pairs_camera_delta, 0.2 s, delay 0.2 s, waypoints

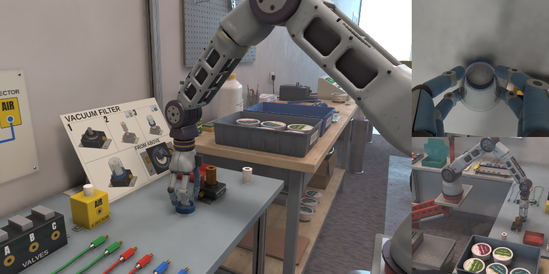R -60 175 905, 0 96 27, 33 -26 91, 43, tips 19 -30 146, 18 30 146, -18 30 146, -18 -30 146. Camera 451, -1 -96 -27

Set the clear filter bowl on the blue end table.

position x=+0 y=-10 z=-3 rotation rx=+0.0 ry=-0.6 rz=-0.6 grip=+16 thumb thumb_x=-1 thumb_y=-9 thumb_z=+0 index index_x=+0 index_y=+10 index_z=+0 middle middle_x=+0 middle_y=+10 middle_z=+0 ring ring_x=+0 ring_y=-9 ring_z=+0
